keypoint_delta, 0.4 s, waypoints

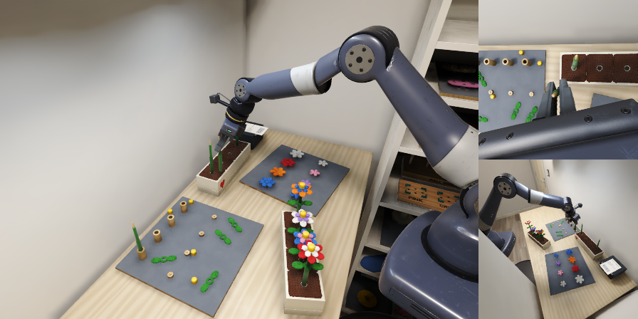R -71 521 823, -44 90 7, 16 0 99, 7. Base. Camera 733, 0 57 82, 100 1 0

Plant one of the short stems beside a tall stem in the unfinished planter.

R515518575504500531510499515 B500500500
